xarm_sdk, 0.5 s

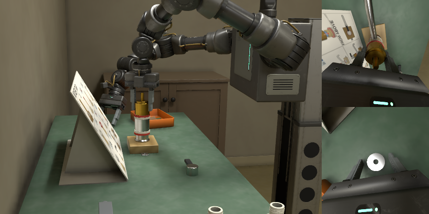R 659 -203 839, 33 53 -79, 85 -52 0, 72. L 520 111 973, 0 0 -100, -94 34 0, 50. Base. Camera 591 1472 1281, -10 -97 -22, -100 10 1
right.set_servo_cartesian([659.5, -202.7, 838.9, 179.7, -38.2, 58.7])
right.set_gripper_position(559)
left.set_servo_cartesian([520.2, 110.8, 972.6, 180.0, 0.0, -110.2])
left.set_gripper_position(387)
base.move(0.0, 0.0, 0.0)

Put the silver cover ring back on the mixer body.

right.set_servo_cartesian([659.6, -202.8, 838.7, 179.7, -38.3, 58.7])
right.set_gripper_position(220)
left.set_servo_cartesian([519.6, 110.2, 972.5, 180.0, -0.1, -110.6])
left.set_gripper_position(557)
